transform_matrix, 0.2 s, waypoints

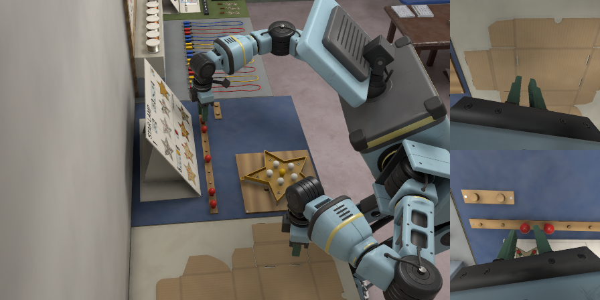R 627 -313 47, 1 0 -100, -35 93 0, 35. L 361 338 112, -1 0 -100, 13 99 0, 16. Base. Camera 569 1186 1222, -1 -74 -67, -100 0 1
right matrix: -0.935 -0.355 0.007 0.627 -0.355 0.935 0.002 -0.313 -0.007 -0.001 -1.000 0.047; gripper: 0.035
left matrix: -0.991 0.130 -0.008 0.361 0.130 0.991 0.001 0.338 0.008 0.000 -1.000 0.112; gripper: 0.016
base: 0.000 0.000 0.000

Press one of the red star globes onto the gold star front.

right matrix: -0.936 -0.352 0.008 0.627 -0.352 0.936 0.002 -0.313 -0.008 -0.001 -1.000 0.034
